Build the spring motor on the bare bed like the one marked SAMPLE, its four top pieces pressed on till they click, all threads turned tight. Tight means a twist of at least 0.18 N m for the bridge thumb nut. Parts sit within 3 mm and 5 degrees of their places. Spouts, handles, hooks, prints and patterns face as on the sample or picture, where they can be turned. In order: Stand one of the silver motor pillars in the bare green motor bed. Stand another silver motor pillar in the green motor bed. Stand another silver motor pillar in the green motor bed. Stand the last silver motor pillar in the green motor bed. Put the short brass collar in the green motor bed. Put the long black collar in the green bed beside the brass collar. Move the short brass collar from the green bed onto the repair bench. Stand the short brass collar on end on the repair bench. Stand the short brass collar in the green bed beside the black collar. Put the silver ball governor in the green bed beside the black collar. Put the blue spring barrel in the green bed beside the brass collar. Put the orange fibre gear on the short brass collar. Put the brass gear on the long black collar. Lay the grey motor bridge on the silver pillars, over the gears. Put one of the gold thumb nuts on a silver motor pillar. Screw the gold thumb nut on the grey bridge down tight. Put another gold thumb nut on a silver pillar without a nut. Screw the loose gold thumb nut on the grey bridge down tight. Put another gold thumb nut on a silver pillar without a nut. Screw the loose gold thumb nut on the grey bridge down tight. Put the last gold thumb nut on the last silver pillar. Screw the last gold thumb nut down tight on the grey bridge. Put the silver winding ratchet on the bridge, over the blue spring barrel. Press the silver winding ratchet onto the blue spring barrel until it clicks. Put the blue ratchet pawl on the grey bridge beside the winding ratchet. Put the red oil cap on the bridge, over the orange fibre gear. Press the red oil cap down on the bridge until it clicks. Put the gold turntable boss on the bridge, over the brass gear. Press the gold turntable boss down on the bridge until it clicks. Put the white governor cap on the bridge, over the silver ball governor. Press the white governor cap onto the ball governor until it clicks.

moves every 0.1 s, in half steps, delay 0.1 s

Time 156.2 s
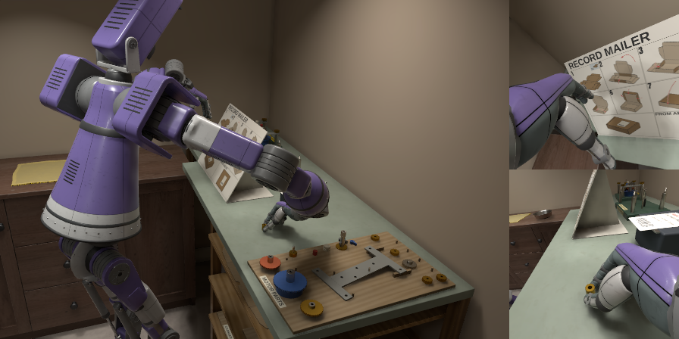C523 R518675546437578498495499600003t516534624i516558625m507545562r490543555e517594478 L450617655500600500436500423096t515512623i521394624m504394625r487393622e367604639

Rt500501500i500499500
Rt500499500i500501500
Rt500498500
Rt500498500i500501500
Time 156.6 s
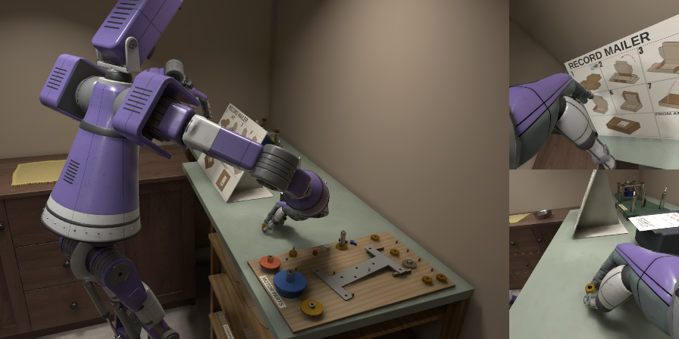C523 R518675546437578498495499600005t516533624i516560626m507545562r490543555e517594478 L450617655500600500436500423096t515512623i521394624m504394625r487393622e367604639

Rt500497500i500502500
Rt499494500i499506499m500500502r500499503
Rt499494500m500498507r500497506
Rt499494500i500503500m500499505r500498508
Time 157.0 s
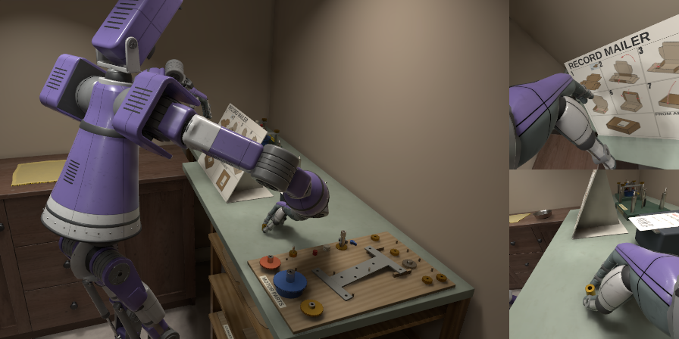C523 R518675546437578498495499600010t516529624i515564625m507545563r490542557e517594478 L450617655500600500436500423096t515512623i521394624m504394625r487393622e367604639

Ri500501500m500499507r500498506
R499500498500500496500t499497500m499500505r500500504
R497498499501500486500m499500505r500500503
R494496499503502475500
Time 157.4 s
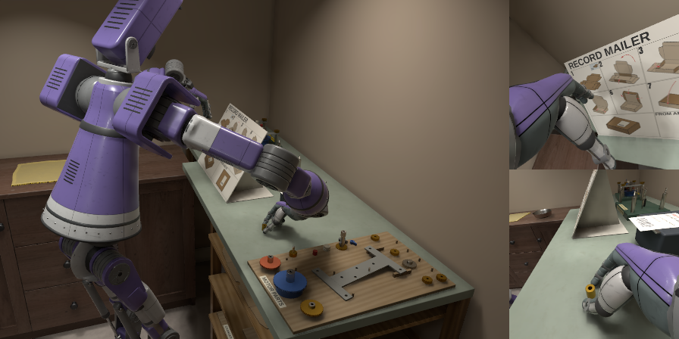C523 R517675546439579498495499600014t516526624i515566625m506543572r490540564e517594478 L450617655500600500436500423096t515512623i521394624m504394625r487393622e367604639

R494494499505502466500m500500502
R493494500505502462500t499500500
R493494500505502459500t500502500
R493494500505502459500t500503500
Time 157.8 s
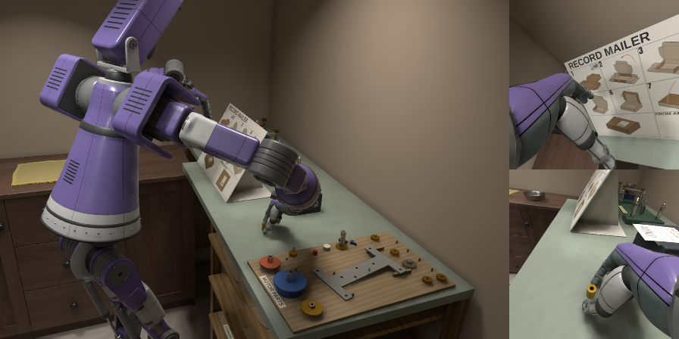C523 R517674546460592501496497600015t515524624i515566625m506543574r490540566e515588471 L450617655500600500436500423096t515512623i521394624m504394625r487393622e367604639

R494496499505502462500
R493498500504500465500
R494498499505500469500
R494500499504502472500
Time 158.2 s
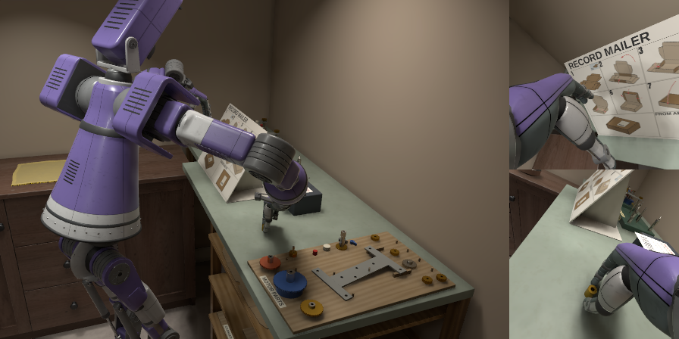C523 R517674546485599504495495600012t515527624i515566625m506543574r490540566e512583465 L450617655500600500436500423096t515512623i521394624m504394625r487393622e367604639

R496500498503502477500
R496498500502500485500
R498498501502500492500
hold
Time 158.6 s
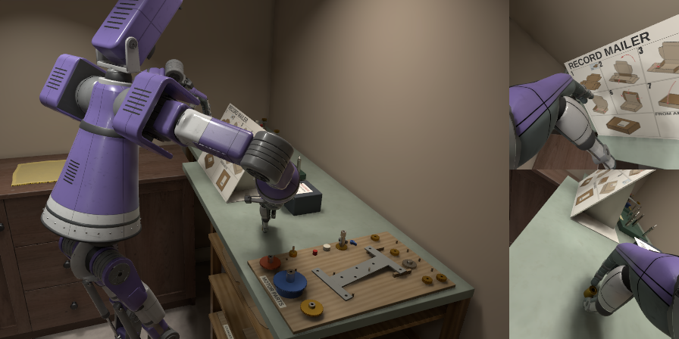C523 R516674546499600507496493600012t515527624i515566625m506543574r490540566e511581462 L450617655500600500436500423096t515512623i521394624m504394625r487393622e367604639

hold
hold
Rt500504500i500496500
hold
Rt500504500i500496500
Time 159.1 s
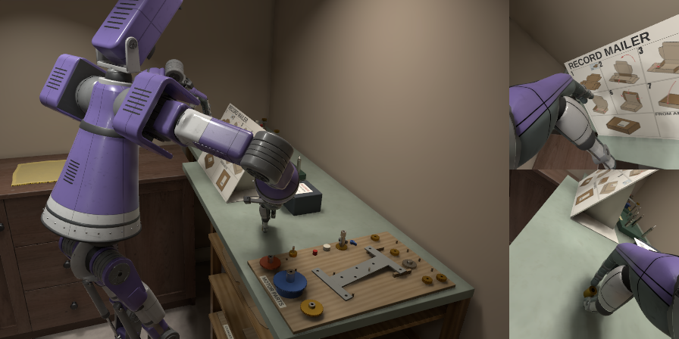C523 R516674546500600507496493600010t515529624i515565625m506543574r490540566e511581462 L450617655500600500436500423096t515512623i521394624m504394625r487393622e367604639

Rt500504500i500496500
Ri500496500
Rt500504500i501495500
Rt500501500i500498500
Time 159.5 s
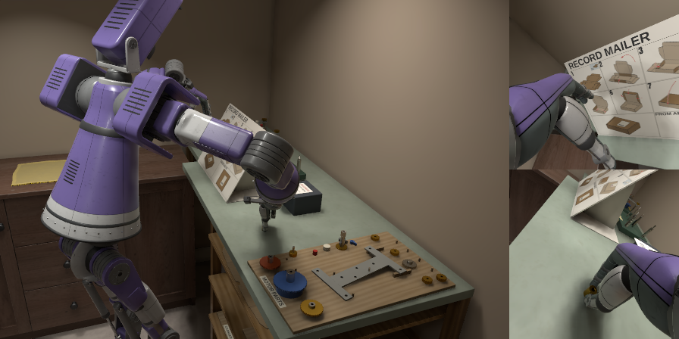C523 R516674546500600507496493600004t515533624i516560626m506543574r490540566e511581462 L450617655500600500436500423096t515512623i521394624m504394625r487393622e367604639

Rt500506498i501494498m500500499r500500499
Rt501511496i502489496m500500497r500500497
Rt501514495i502487495
Rm500500497r500500497
Ri502487495m500500497r500500497
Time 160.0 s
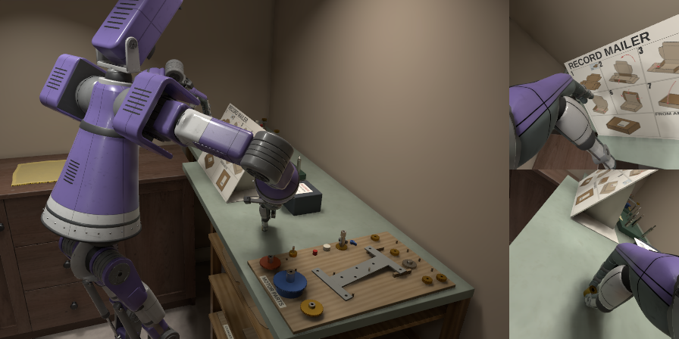C523 R516674546500600507496493600002t515534624i516559625m506544572r490540564e511581462 L450617655500600500436500423096t515512623i521394624m504394625r487393622e367604639

Rm500500497
Rm500500497r500500497
hold
Rt501508498i501493498r500500499
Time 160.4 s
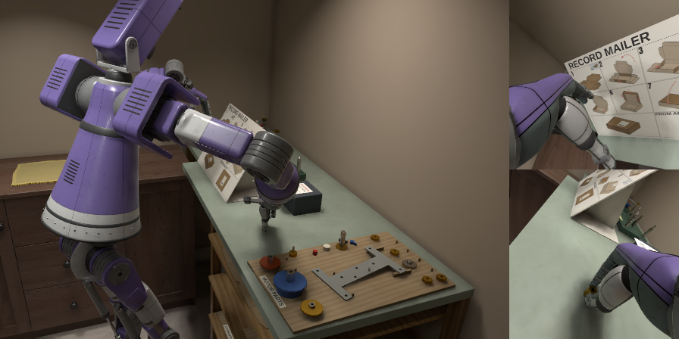C523 R516674546500600507496493600002t515534624i516558625m506544569r490540561e511581462 L450617655500600500436500423096t515512623i521394624m504394625r487393622e367604639

Rt500501500i500499500m500500501r500500501
Rt500499500i500501500r500500502
Rt500498500i500501500
Rt500498500i500502500
Rt500498500i499503500
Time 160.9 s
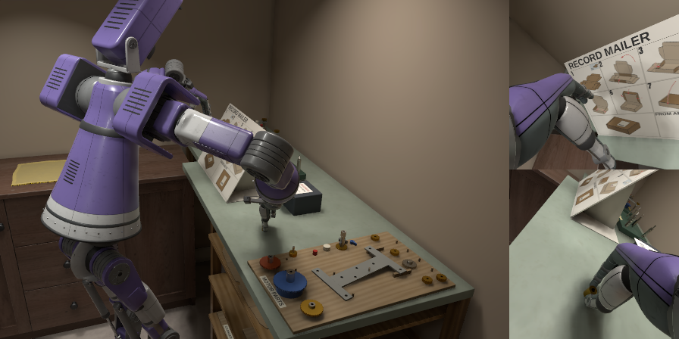C523 R516674546500600507496493600005t515532624i516560625m506544569r490540561e511581462 L450617655500600500436500423096t515512623i521394624m504394625r487393622e367604639

Rt500493500i499508500m500500502r500500502
Rm500499503r500500503
Rm500499503r500500503
Rm500500502r500500503
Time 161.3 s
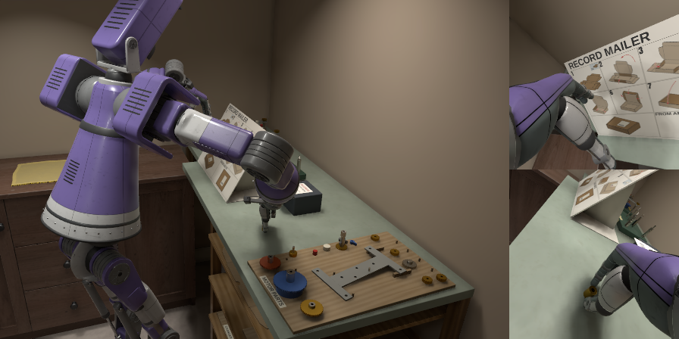C523 R516674546500600507496493600013t515526624i515567625m506544570r490540563e511581462 L450617655500600500436500423096t515512623i521394624m504394625r487393622e367604639

Ri500501500m500500502
Rm500500502
R500496500500496500500m500500502
R500488500497490499500
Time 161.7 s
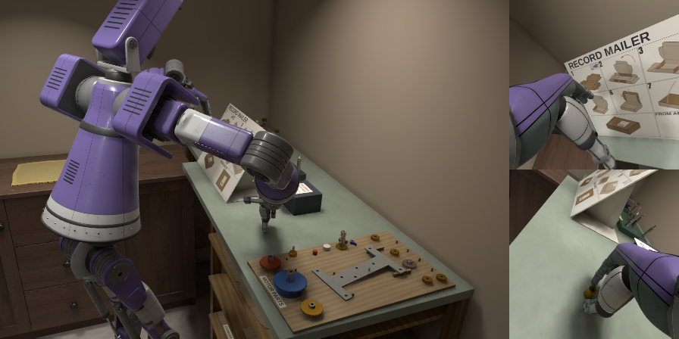C523 R516674546500600507496493600016t514525624i515569625m506543573r490540566e511581462 L450617655500600500436500423096t515512623i521394624m504394625r487393622e367604639

R501476502497482499500
R501466502497474499500
R500464500497474499500
R500470500498478501500
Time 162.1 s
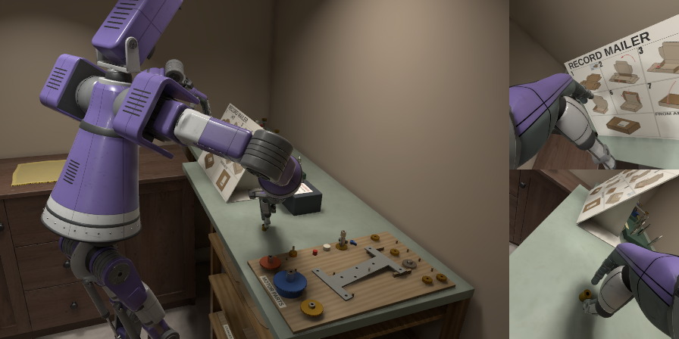C523 R517668546500600505481495598016t514524624i515569625m507543574r490540566e511580462 L450617655500600500436500423096t515512623i521394624m504394625r487393622e367604639

R500482500498486501500
R500492500498492501500
hold
hold
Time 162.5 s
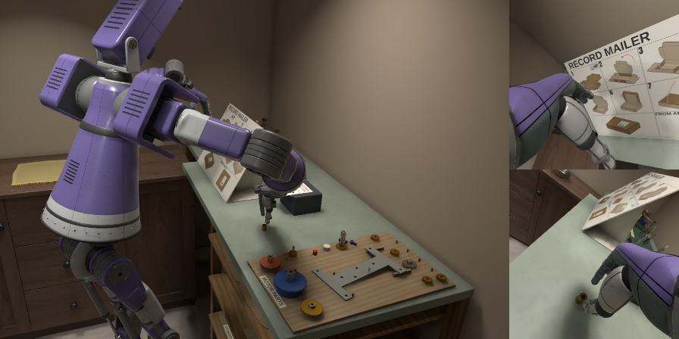C523 R516665546499600504473496596016t514524624i515569625m507543574r490540566e510579462 L450617655500600500436500423096t515512623i521394624m504394625r487393622e367604639

hold
Rt501499500i500502500
Rt500492502i501510502m499501509
Rt500480502i503522502m498508529
Rt500470500i506529500m497541548
Rt501472497i506524497m500553541
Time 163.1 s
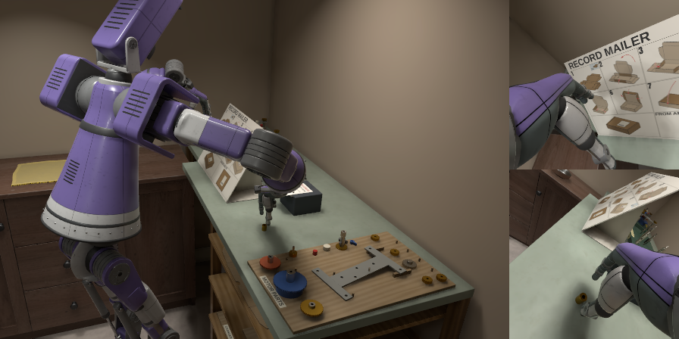C523 R516665546499600504473496596038t514512626i517585628m506546594r490540566e511579462 L450617655500600500436500423096t515512623i521394624m504394625r487393622e367604639

Ri506515497m501552521
Rt500491498m503530503
Rm501514499
Rm501505499
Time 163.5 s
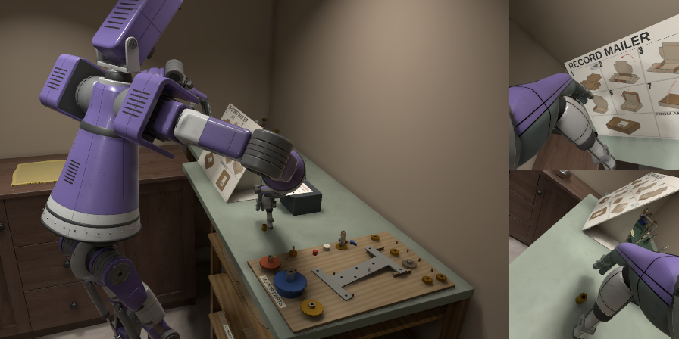C523 R516665546499600504473496596096t515488623i524603625m506603626r490540566e511579462 L450617655500600500436500423096t515512623i521394624m504394625r487393622e367604639

Rt500501500i500499500m500501499
R500508500500494500500t500506502i500494501m500494500
R502518499500484500500t500511501i500489500m500488500
R502526499500476500500t500516501m500488500
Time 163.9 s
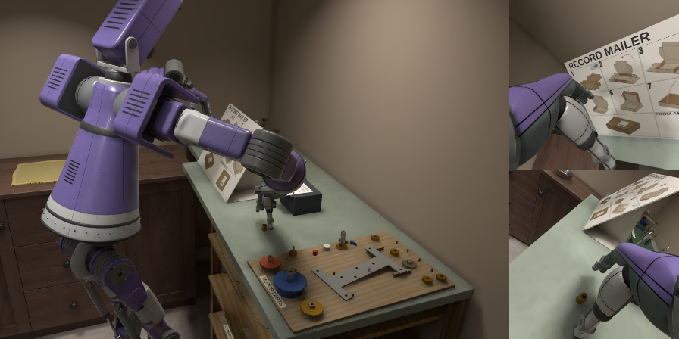C523 R516666546499600504470496595094t515491624i523597627m506603625r490540566e511579462 L450617655500600500436500423096t515512623i521394624m504394625r487393622e367604639

R502528499500478500500t500512500m500488500
R502530499500484500500t500510500i500494499m500488500
R502530499t500511500i500489500m500488500
R499522498t500512500i500488500m500488500
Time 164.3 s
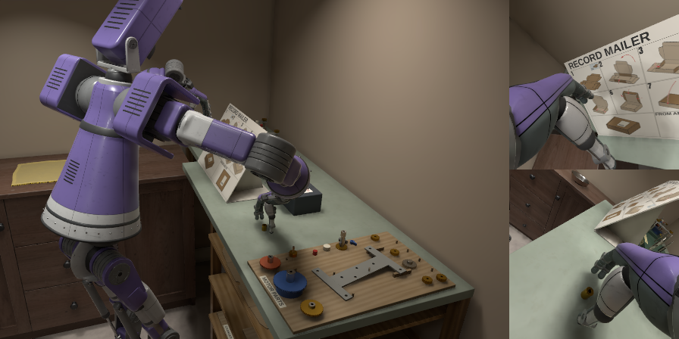C523 R517672546498600504457496590066t515506625i524589625m506587625r490540566e513583466 L450617655500600500436500423096t515512623i521394624m504394625r487393622e367604639

Rt500511500i500488500m500488500
R500502500t500510500i500488500m500488500
Rt500509500i500489500m500495500
Rt500510500m500495500
